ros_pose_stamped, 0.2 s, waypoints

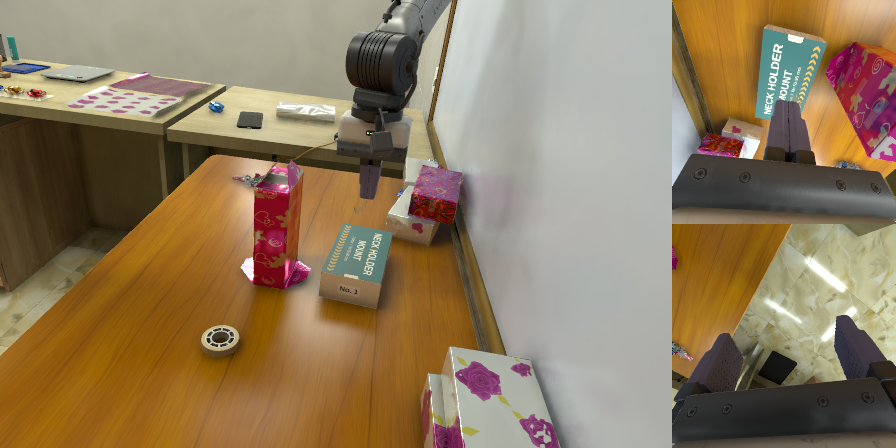R 435 16 1026, 9 20 -98, 68 -73 -9, 94. L 302 523 896, 3 4 -100, -11 -99 -4, 0. Camera 912 503 1156, -88 -3 -47, -9 99 10
right_pose: {position: {x: 0.4351, y: 0.0157, z: 1.0261}, orientation: {x: -0.926, y: -0.361, z: -0.076, w: 0.076}}
right_gripper: {position: 0.0940}
left_pose: {position: {x: 0.3018, y: 0.5226, z: 0.8958}, orientation: {x: -0.998, y: 0.056, z: -0.015, w: 0.020}}
left_gripper: {position: 0.0000}

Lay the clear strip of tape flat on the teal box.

right_pose: {position: {x: 0.4355, y: 0.0155, z: 1.0262}, orientation: {x: -0.926, y: -0.361, z: -0.076, w: 0.076}}
left_pose: {position: {x: 0.2793, y: 0.5252, z: 0.8549}, orientation: {x: -0.998, y: 0.064, z: -0.001, w: 0.001}}
